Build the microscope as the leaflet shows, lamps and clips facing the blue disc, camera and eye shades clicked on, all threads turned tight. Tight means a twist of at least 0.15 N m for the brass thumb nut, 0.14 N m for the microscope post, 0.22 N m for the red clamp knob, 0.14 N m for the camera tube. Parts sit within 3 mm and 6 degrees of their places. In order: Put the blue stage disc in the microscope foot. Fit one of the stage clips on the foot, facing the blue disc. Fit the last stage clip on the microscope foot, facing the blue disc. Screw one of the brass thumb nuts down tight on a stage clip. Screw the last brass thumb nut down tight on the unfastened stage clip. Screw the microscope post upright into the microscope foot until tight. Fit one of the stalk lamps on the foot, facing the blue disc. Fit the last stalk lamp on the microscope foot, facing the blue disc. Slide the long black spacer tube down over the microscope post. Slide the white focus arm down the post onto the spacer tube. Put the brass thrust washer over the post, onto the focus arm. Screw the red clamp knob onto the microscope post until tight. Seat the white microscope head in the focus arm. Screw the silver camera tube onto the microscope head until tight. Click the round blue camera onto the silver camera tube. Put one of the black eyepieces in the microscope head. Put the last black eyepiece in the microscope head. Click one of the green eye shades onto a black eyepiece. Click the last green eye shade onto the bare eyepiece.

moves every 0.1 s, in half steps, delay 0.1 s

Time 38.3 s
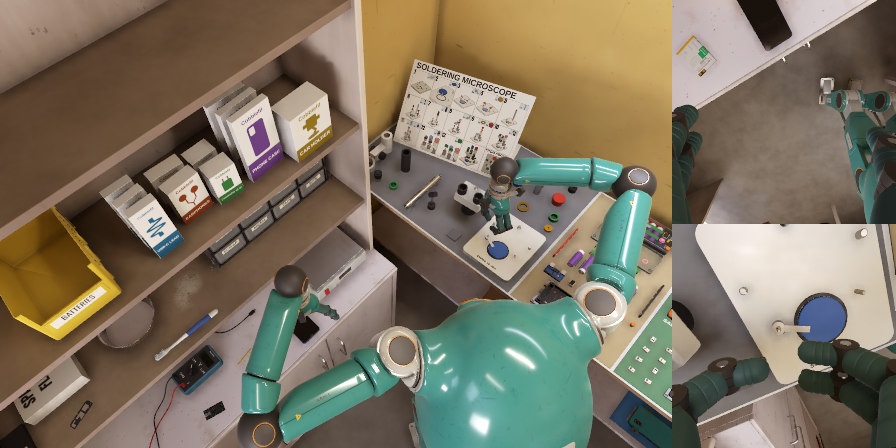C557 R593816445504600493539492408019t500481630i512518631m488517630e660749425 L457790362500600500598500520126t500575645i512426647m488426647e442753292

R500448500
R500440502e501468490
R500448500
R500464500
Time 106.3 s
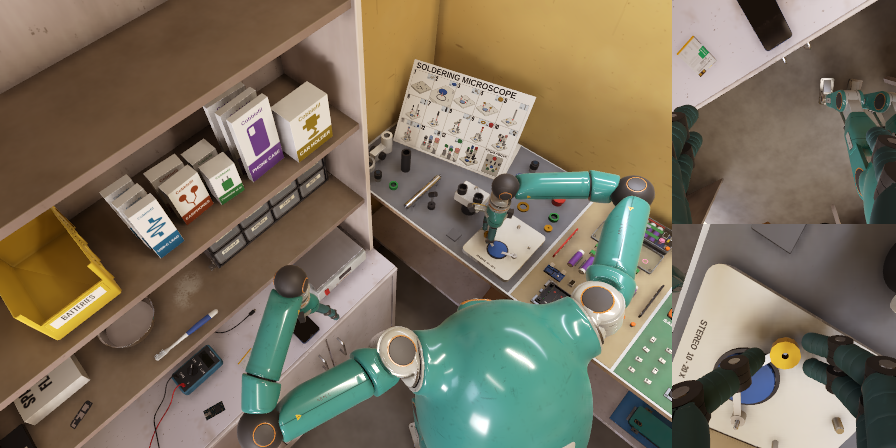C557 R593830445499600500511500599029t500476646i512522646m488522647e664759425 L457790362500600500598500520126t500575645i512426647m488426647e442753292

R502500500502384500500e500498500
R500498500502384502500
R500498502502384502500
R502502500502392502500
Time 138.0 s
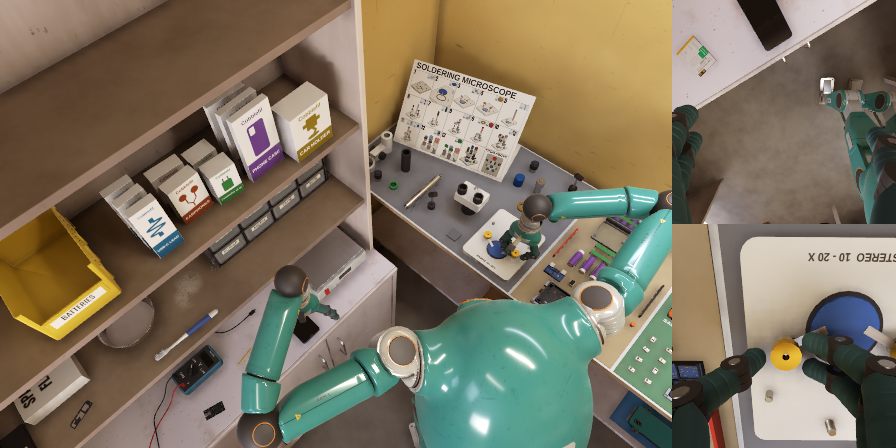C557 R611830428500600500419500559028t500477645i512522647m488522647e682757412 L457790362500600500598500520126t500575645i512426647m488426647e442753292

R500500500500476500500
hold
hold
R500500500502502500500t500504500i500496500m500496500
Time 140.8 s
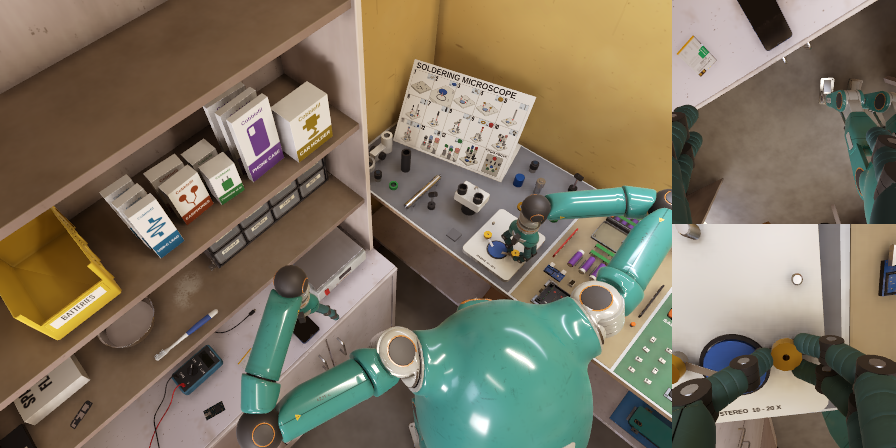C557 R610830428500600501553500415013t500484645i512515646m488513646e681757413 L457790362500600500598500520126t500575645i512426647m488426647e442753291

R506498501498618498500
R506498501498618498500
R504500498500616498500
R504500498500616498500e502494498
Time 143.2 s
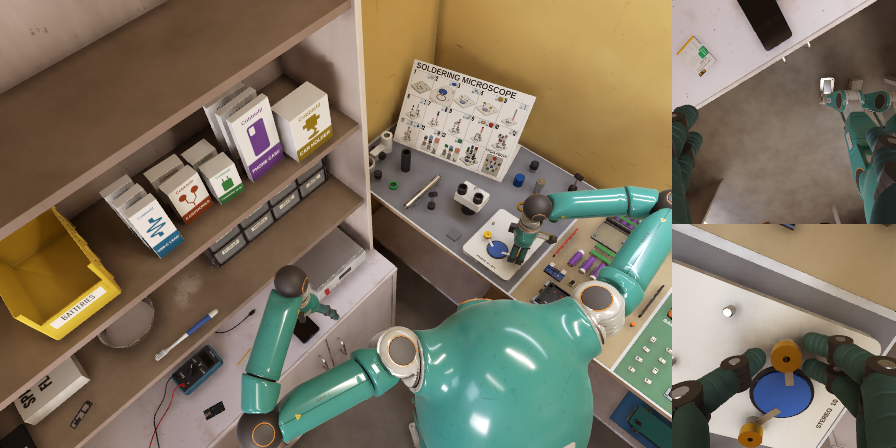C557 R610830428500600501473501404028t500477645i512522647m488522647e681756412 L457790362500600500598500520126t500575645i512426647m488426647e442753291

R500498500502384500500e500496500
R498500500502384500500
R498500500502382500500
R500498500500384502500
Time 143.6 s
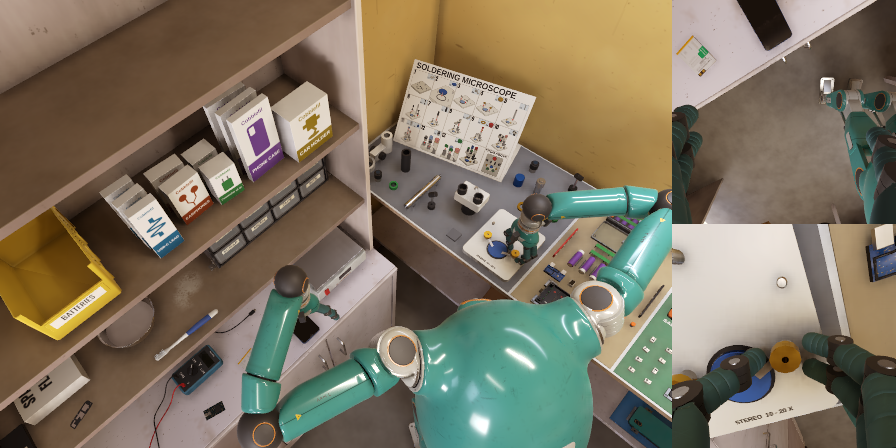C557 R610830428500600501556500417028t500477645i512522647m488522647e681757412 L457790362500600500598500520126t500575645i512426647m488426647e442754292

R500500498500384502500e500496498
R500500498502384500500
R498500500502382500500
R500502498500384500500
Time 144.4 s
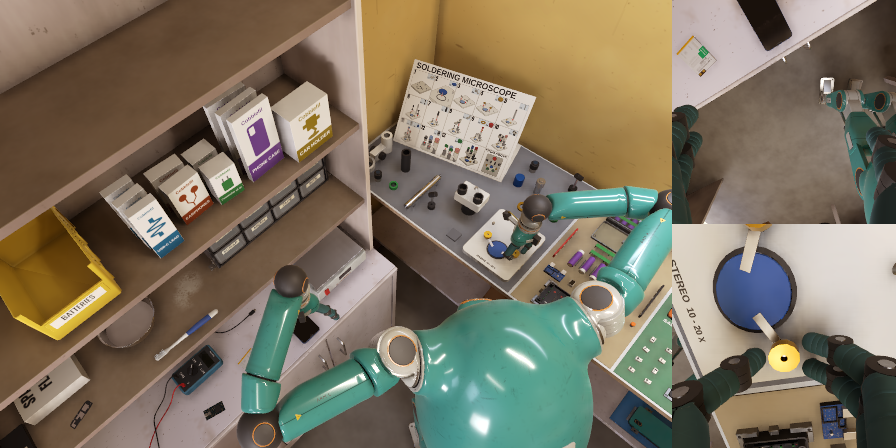C557 R610830428500600501572500569028t500477645i512522647m488522647e681757412 L457790362500600500598500520126t500575645i512426647m488426647e442753292

R502500498500382500500e502494498
R502500500500384500500
R500500502502384500500
R500500500502382500500
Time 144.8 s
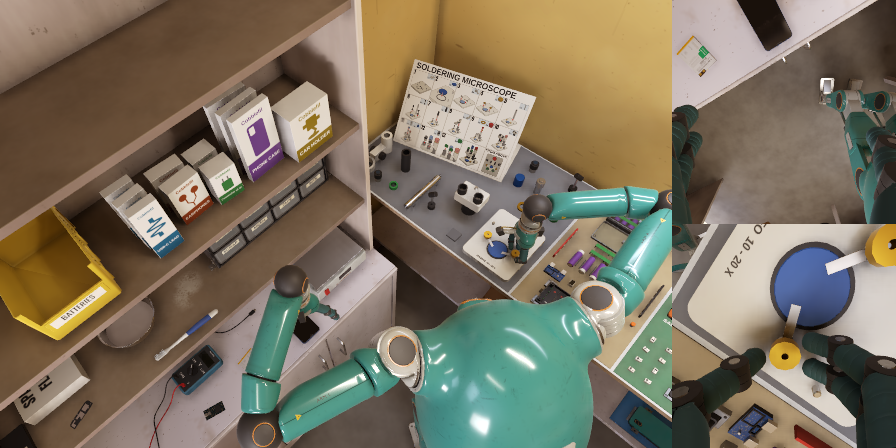C557 R610830427500600500493500600028t500477645i512522647m488522647e681757412 L457790362500600500598500520126t500575645i512426647m488426647e442753291

R502500500500382500500
R502500500500384500500e500498500
R500500502500392502500
R500500500500432502500
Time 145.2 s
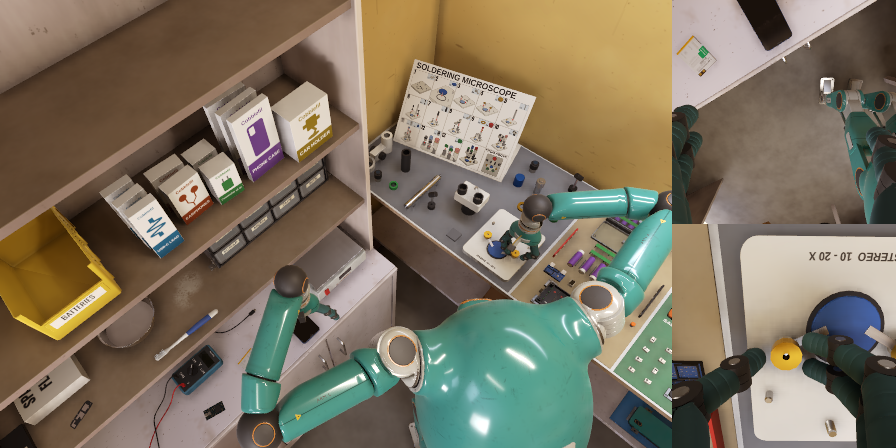C557 R611830428500600500419500559028t500477645i512522647m488522647e682757412 L457790362500600500598500520126t500575645i512426647m488426647e442753292

R500498500502474500500
R500500500
hold
Rt500504500i500496500m500496500
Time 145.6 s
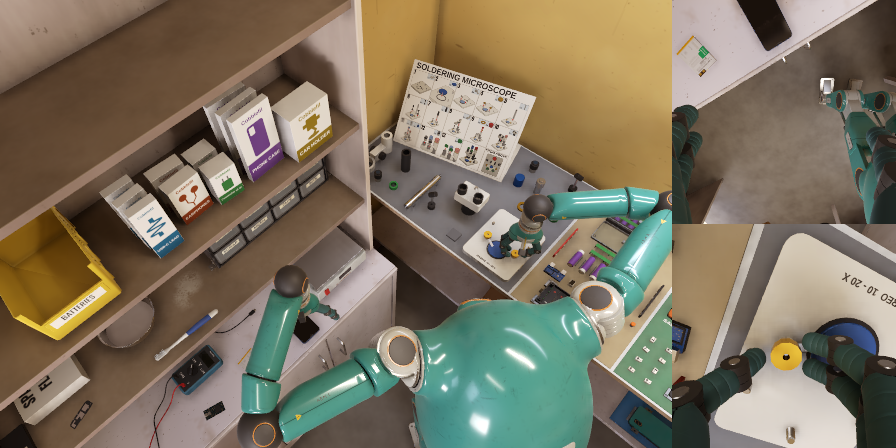C557 R610830428500600501405500531028t500477645i512522647m488522647e682758412 L457790362500600500598500520126t500575645i512426647m488426647e442753292

R500502500498502500500i500495500m500495500
R500502500498506500500t500505500i500495500m500495500
R500502500498510500500t500504500i500495500m500495500
R500500500498514500500t500504500i500495500m500495500
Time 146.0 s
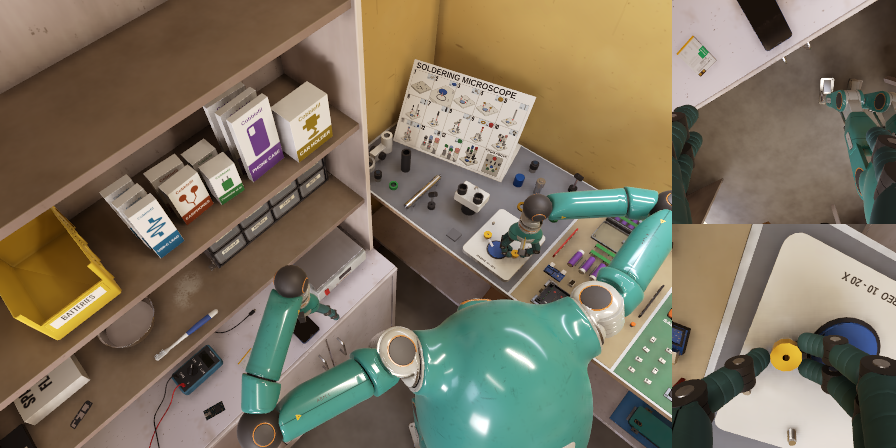C557 R610830428500600500406500533020t500481645i512518647m488518647e682758412 L457790362500600500598500520126t500575645i512426647m488426647e442753292

R500500500500522500500t500499500i500500499m500498500
R500502500500536500500t500510496i500492497m500492497
R500500500500570500500t500521490i500485493m500485493e500492498
R500500500498600498500t500528485i500479491m500479490
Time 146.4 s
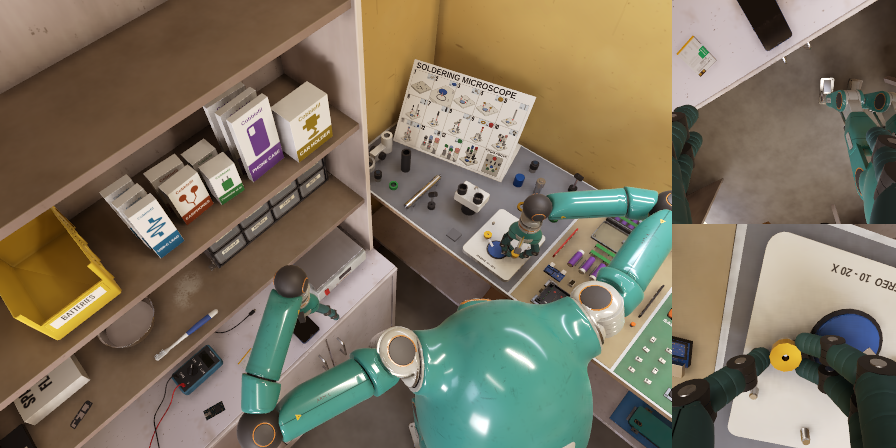C557 R610830428500600500413500549017t500482645i512516646m488516647e682758412 L457790362500600500598500520126t500575645i512426647m488426647e442753292

R498500500498614498500i500479491
R498498500500618498500t500521490i500483493m500485494
R498498500500616498500t500520491i500484494m500487495e502498500
R498500502498616500500t500522489i500482493m500485494
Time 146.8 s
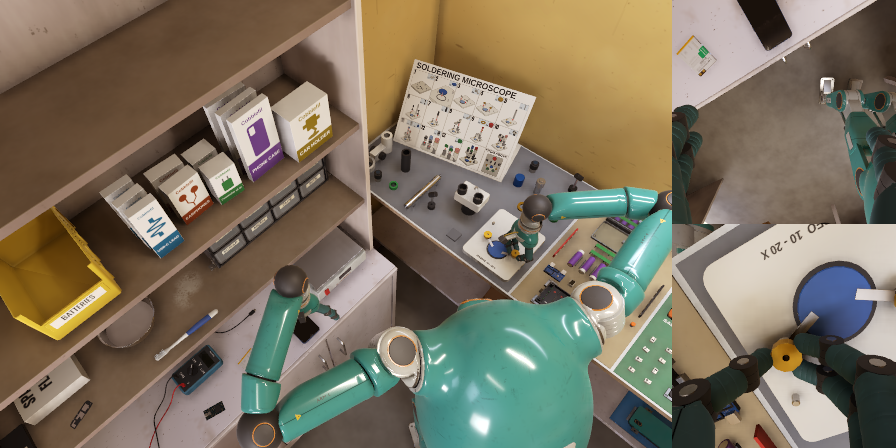C557 R610831427500600500475500597014t500484645i512515646m488514645e681758412 L457790362500600500598500520126t500575645i512426647m488426647e442753291

R498498502498618500500t500525487i500480491m500483492
R500498504498616498500t500526486i500479491m500481492e496494502
R500500504498616498500
R500498504500616498500m500482492
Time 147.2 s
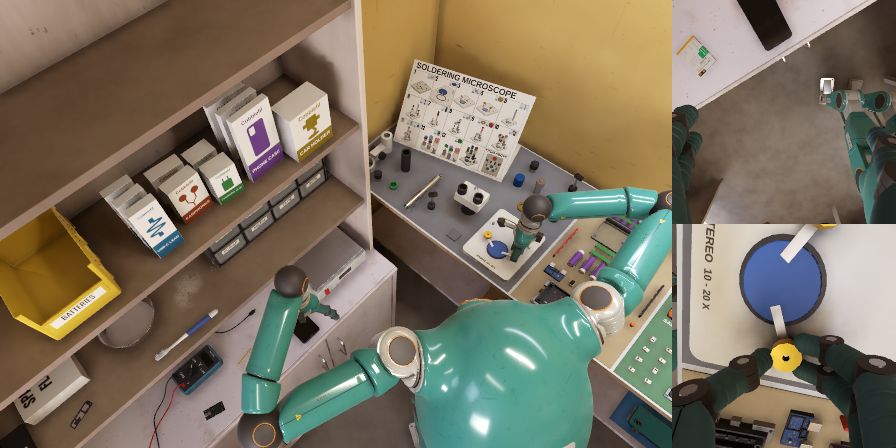C557 R610831427500600499558501582014t500484645i512515646m488513645e681757412 L457790362500600500598500520126t500575645i512426647m488426647e442753292

R500498504500618498500
R502500504498616498500e500496500
R502498504498618498500
R502498504500616498500
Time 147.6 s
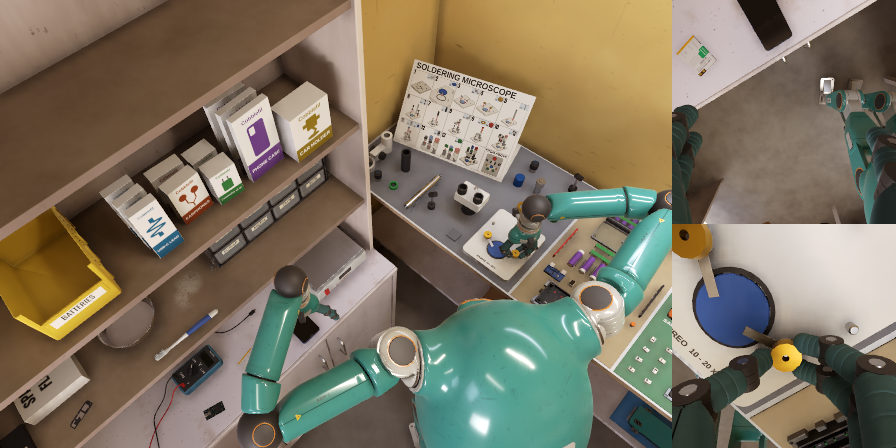C557 R610831427500600499600500508013t500484645i512515646m488513646e681757412 L457790362500600500598500520126t500575645i512426647m488426647e442753292

R504500504500616498500
R504498504498616498500e502494498
R504498502498616498500
R504500502498618498500
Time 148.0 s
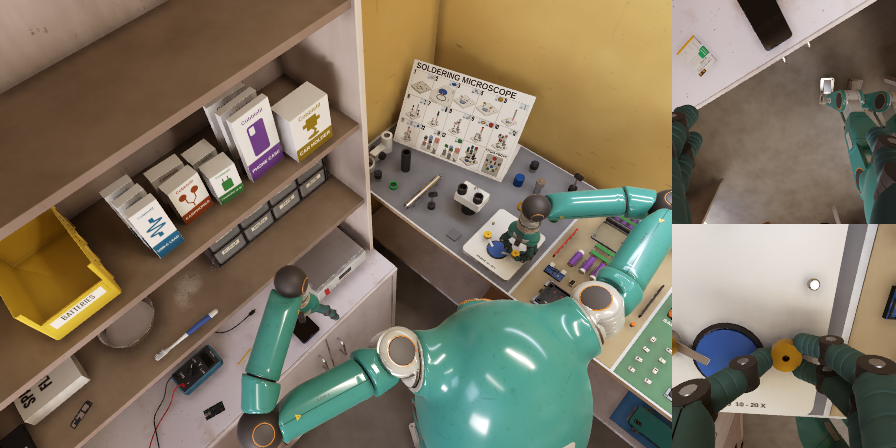C557 R610831428500600500571500430013t500484645i512515646m488514646e681757413 L457790362500600500598500520126t500575645i512426647m488426647e442753292

R506500503498616498500
R506498501498618498500e502492496
R504498500498618498500
R504500498498618498500
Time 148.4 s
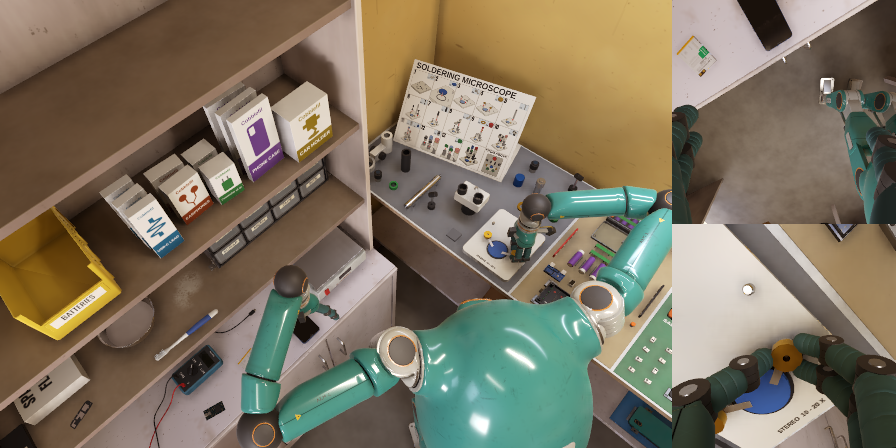C557 R610831428500600499492499400013t500484644i512515646m488514646e681757412 L457790362500600500598500520126t500575645i512426647m488426647e442753291

R504500498498618498500
R504498498498616498500
R502498498498618498500e502494498
R502498498498610498500
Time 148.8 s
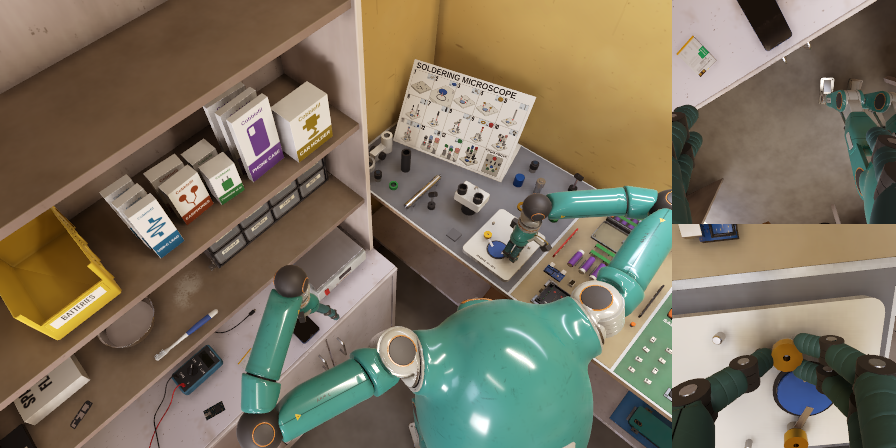C557 R610831428500600499418499442013t500484644i512516646m488514646e681757412 L457790362500600500598500520126t500575645i512426647m488426647e442753291

R500498498500570498500
Rt500523489i500480492m500483493
Rt500518492i500485494m500488495
hold
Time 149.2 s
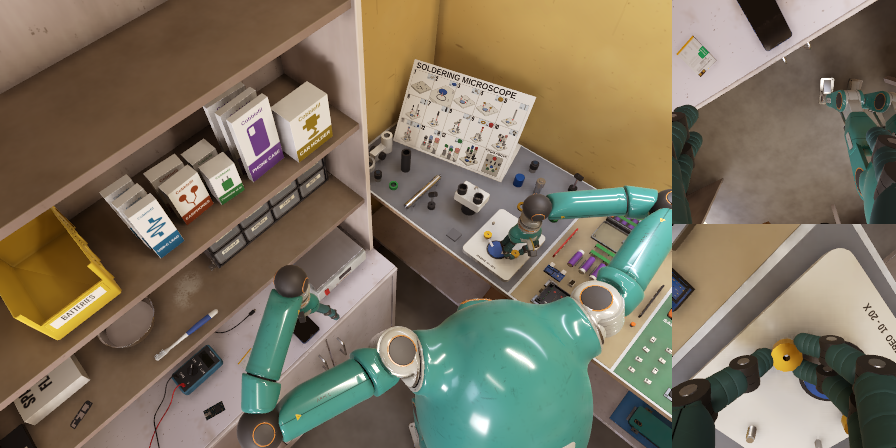C557 R611831428500600500400500491013t500484644i512516646m488514646e681757412 L457790362500600500598500520126t500575645i512426647m488426647e442753292

hold
hold
R500498498
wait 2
Rt500509497i500492498m500493498
R500498498500496500500t500501500i500499500m500499500
R500498498500492500500t500499500i500501500m500501500
R500500498500486500500t500498499i500503499m500502499
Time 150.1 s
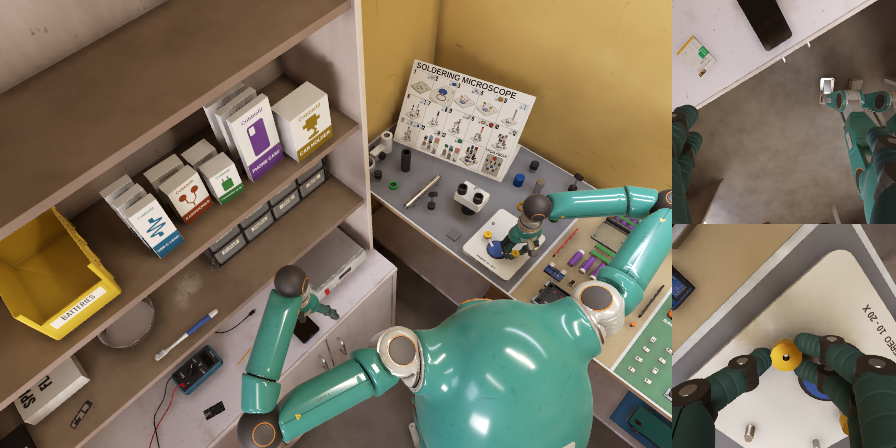C557 R610830428500600500401500489017t500482645i512517647m488515647e681756412 L457790362500600500598500520126t500575645i512426647m488426647e442753292

R500500498500476500500t500497499i500504499m500503499
R500500500500462500500t500497500m500503500
R500500500500432502500m500503500
R500500502500402502500i500502500m500503500e500498500
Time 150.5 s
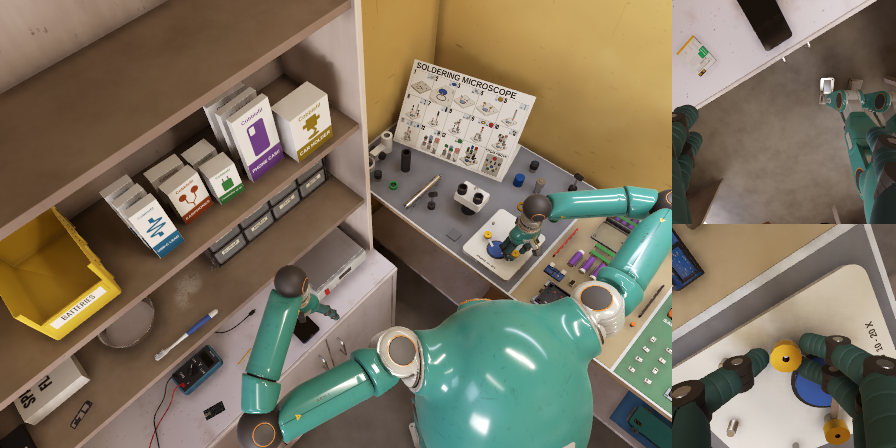C557 R610830428500600500406500465023t500479645i512520646m488519646e681757412 L457790362500600500598500520126t500575645i512426647m488426647e442753292

R500498502502386502500t500499500
R500498502502384502500t500499500m500502500
R500498500502384500500t500498500e498498502
R498500500502384500500i500501501
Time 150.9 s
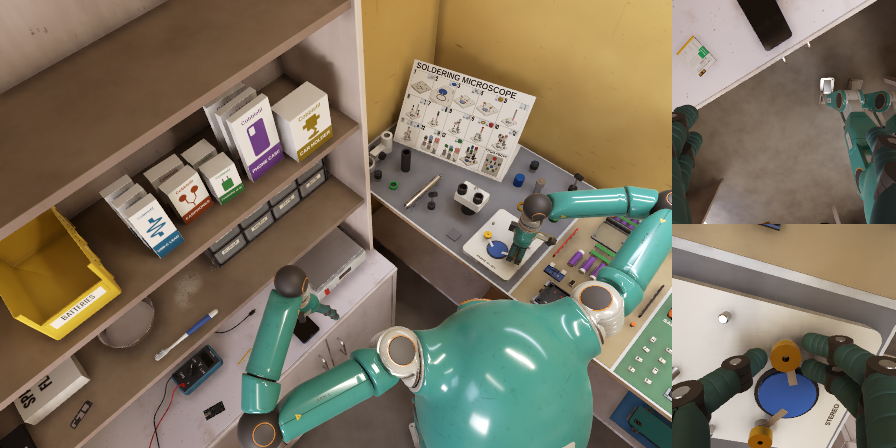C557 R610830428500600499462499407027t500478645i512522646m488521646e682757412 L457790362500600500598500520126t500575645i512426647m488426647e442753292

R498500502502382502500
R498500500502384502500e500498500
R500498500502382502500
R500498500502384502500
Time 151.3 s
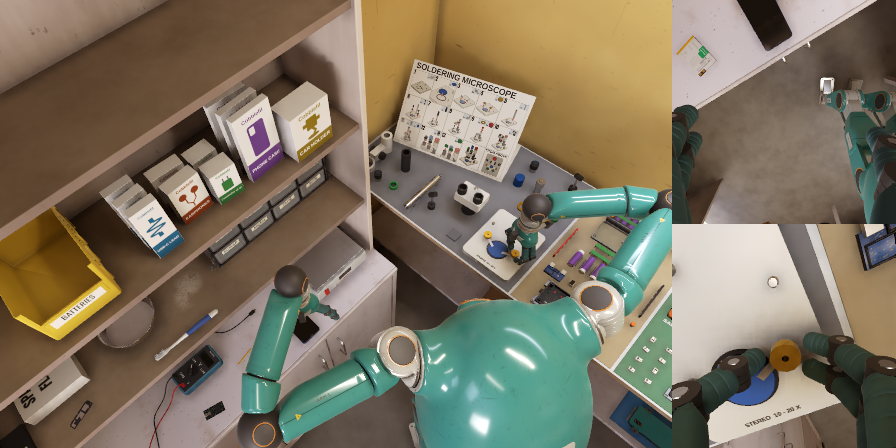C557 R610830428500600500546500411029t500477645i512523647m488522646e681757412 L457790362500600500598500520126t500575645i512426647m488426647e442753292

R500500500500382500500
R498500498502382500500e498498502
R498500498502384502500
R500500500502384502500
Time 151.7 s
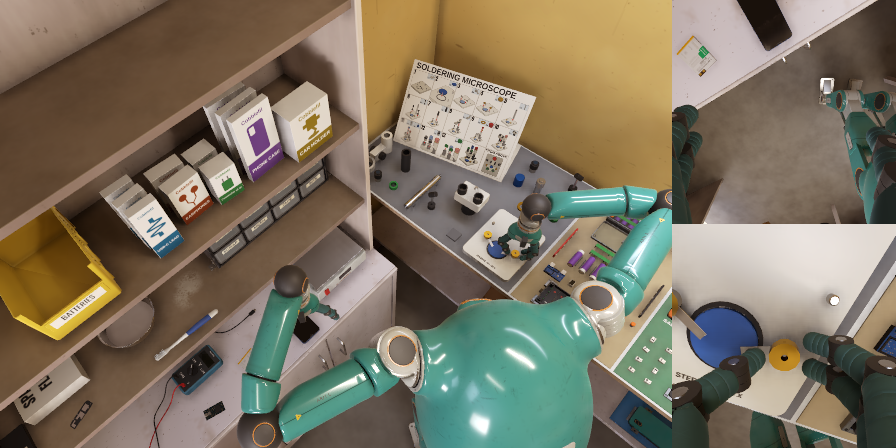C557 R610830428500600500598500479029t500477645i512523647m488522646e681757413 L457790362500600500598500520126t500575645i512426647m488426647e442753292

R500502498500384502500
R500500500500384502500e500496500
R500500500502384502500
R500498500502384502500
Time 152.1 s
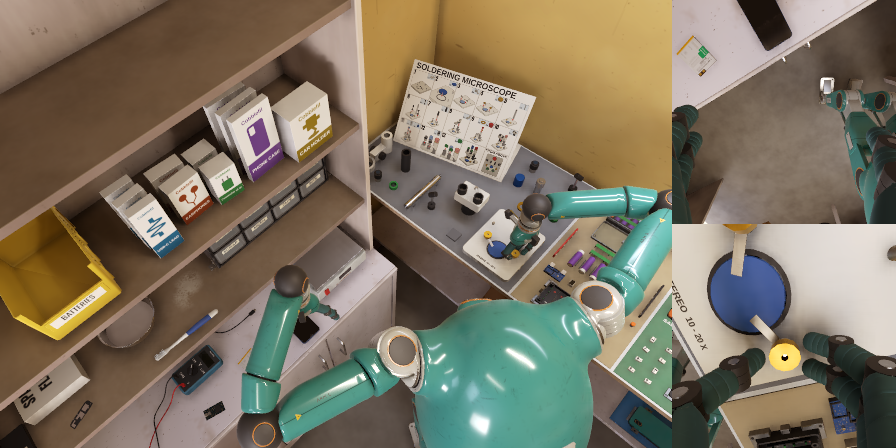C557 R610830428500600499579501561029t500477645i512523647m488522646e681757412 L457790362500600500598500520126t500575645i512426647m488426647e442753292

R502500498502384500500
R502500498502384500500e500498500
R500500500502382502500
R500500500500384502500
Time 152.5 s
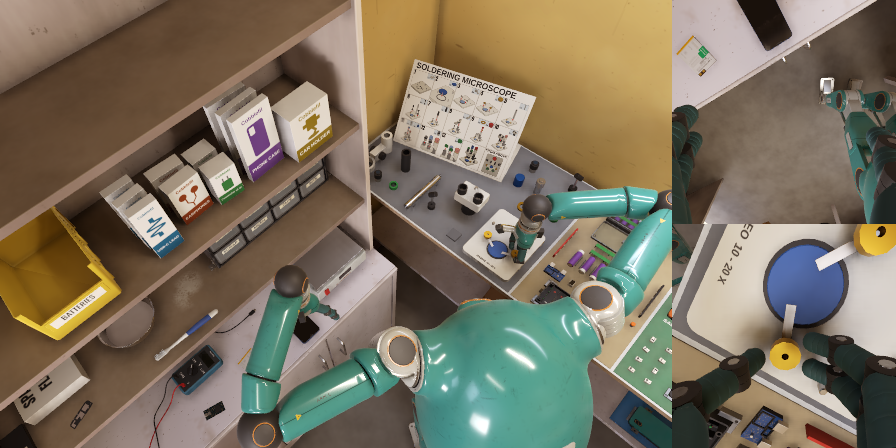C557 R610830427500600500505500600029t500477645i512523647m488522646e681757412 L457790362500600500598500520126t500575645i512426647m488426647e442753292

R502500500500384502500e502500498
R502500500502384502500
R502500502502384502500
R500500502502390500500e498498502
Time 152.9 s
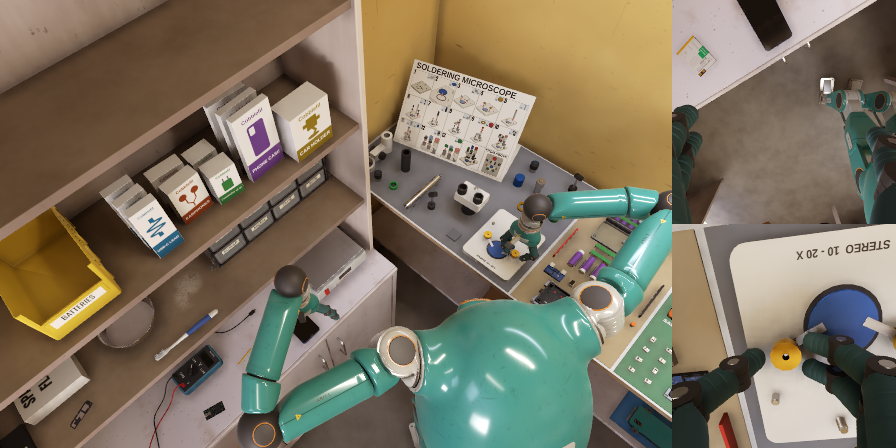C557 R610830427500600500427500568029t500477645i512523647m488522646e682757412 L457790362500600500598500520126t500575645i512426647m488426647e442753292

R500500500500430500500
R500500500500476500500
hold
hold
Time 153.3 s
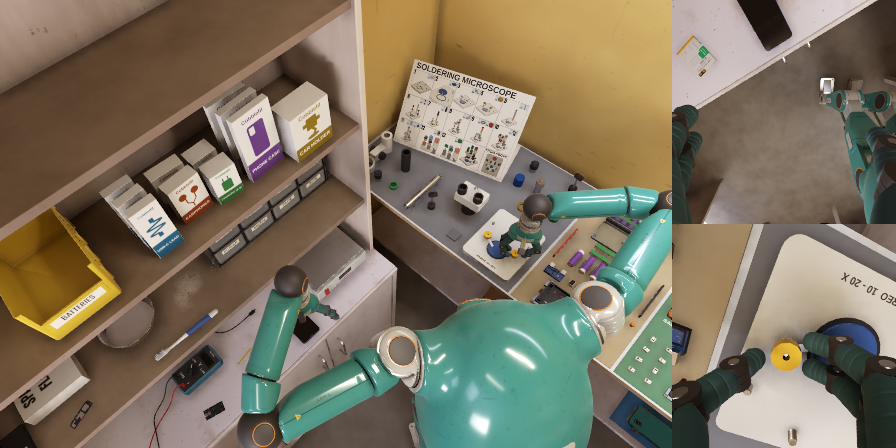C557 R610830428500600500406500533029t500477645i512523647m488522646e682757412 L457790362500600500598500520126t500575645i512426647m488426647e442753292

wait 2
R500500500500502500500t500504501i500494500m500496501
R500502500502504500500
R500502500502508500500t500504500i500494499m500496500
R500502498500514500500t500506500i500494500m500494500
R500500498498524500500t500506500i500494500m500494500
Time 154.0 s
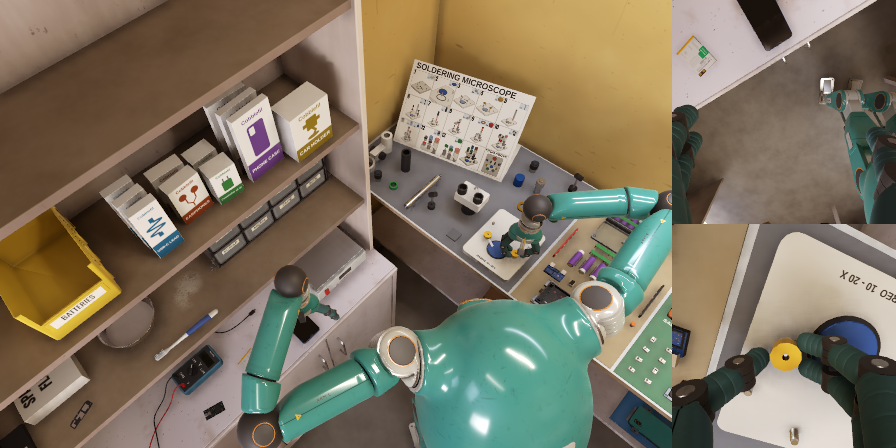C557 R610830428500600500407500536021t500480646i512518647m488518647e682757412 L457790362500600500598500520126t500575645i512426647m488426647e442753292

R500500500498538500500t500501500i500500499m500498500
R500500500500568500500t500510495i500492496m500492496
R500500498500600500500t500521490i500484493m500484493
R498500500498614500500t500528485i500478491m500479490e500496500
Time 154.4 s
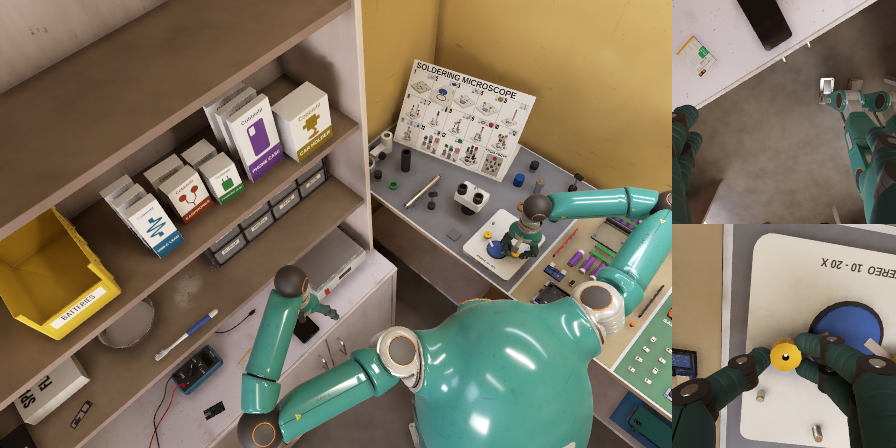C557 R610830428500600500422500563017t500482646i512516646m488516647e682758412 L457790362500600500598500520126t500575645i512426647m488426647e442753292

R498500500498616500500i500478491
R498498500498616498500i500478490m500480491
R498498500498618498500
R498500502498618500500e496496502
